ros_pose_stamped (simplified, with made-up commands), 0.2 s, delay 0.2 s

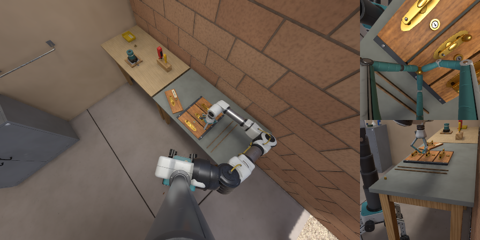R 445 -158 49, -1 0 -100, 96 -28 -1, 11, tips 0 -12 167, 9 6 167, -12 6 167. Base. Camera 33 2 1124, 35 8 -93, 21 -98 -1
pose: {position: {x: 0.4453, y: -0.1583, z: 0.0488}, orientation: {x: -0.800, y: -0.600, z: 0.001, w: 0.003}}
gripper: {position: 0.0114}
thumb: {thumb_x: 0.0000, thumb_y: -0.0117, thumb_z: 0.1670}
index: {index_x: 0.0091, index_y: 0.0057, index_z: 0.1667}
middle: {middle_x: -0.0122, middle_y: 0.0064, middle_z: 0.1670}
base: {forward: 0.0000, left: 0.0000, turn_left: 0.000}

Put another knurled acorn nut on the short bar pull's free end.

pose: {position: {x: 0.4951, y: -0.1149, z: 0.0465}, orientation: {x: -0.524, y: -0.852, z: 0.000, w: 0.001}}
gripper: {position: 0.0000}
thumb: {thumb_x: 0.0000, thumb_y: -0.0073, thumb_z: 0.1641}
index: {index_x: 0.0026, index_y: 0.0027, index_z: 0.1629}
middle: {middle_x: -0.0041, middle_y: 0.0006, middle_z: 0.1620}
base: {forward: 0.0001, left: 0.0000, turn_left: 0.000}
